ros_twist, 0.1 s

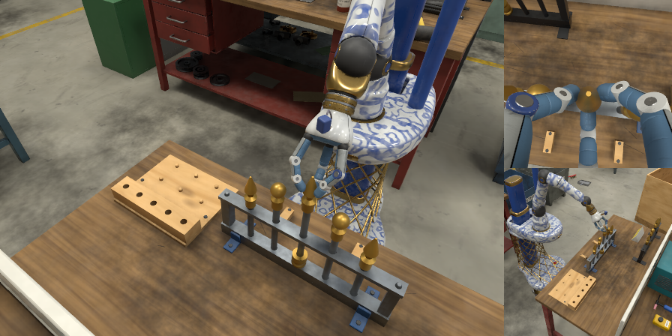R 629 68 281, 65 6 -76, -31 -89 -33, 20, tips 0 -18 146, 16 9 146, -16 9 146. Base. Camera 1081 213 777, -61 -38 -69, -53 85 0

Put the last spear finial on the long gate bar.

twist: {linear: {x: 0.000, y: 0.000, z: -0.007}, angular: {x: 0.00, y: 0.00, z: 0.00}}
gripper: {position: 0.005}
thumb: {thumb_x: 0.000, thumb_y: -0.063, thumb_z: 0.035}
index: {index_x: 0.081, index_y: 0.045, index_z: 0.054}
middle: {middle_x: -0.093, middle_y: 0.050, middle_z: 0.070}
cmd_vel: {linear: {x: 0.000, y: 0.000}, angular: {z: 0.00}}
